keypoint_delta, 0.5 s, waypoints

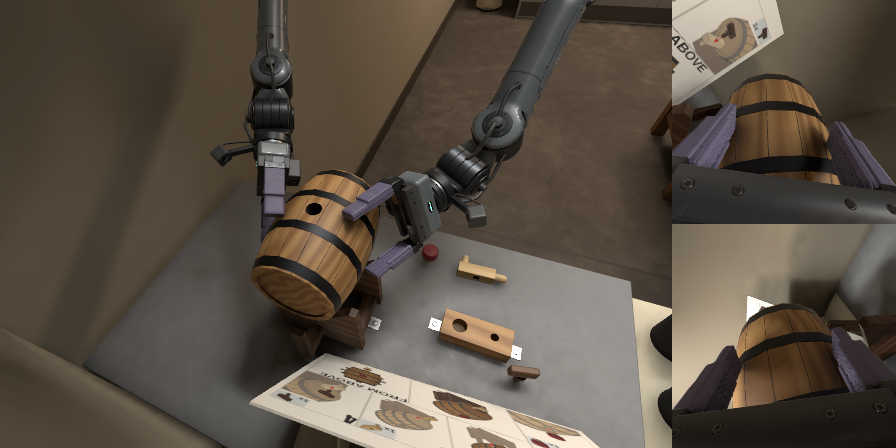R -136 405 350, 4 28 -96, -31 92 25, 94. L 7 405 306, -79 2 -62, -28 -91 32, 94. Base. Camera 1455, -7 76 64, 100 9 0

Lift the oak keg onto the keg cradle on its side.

R516537488504489502516495495 L480537494500486514480490513 B500500500
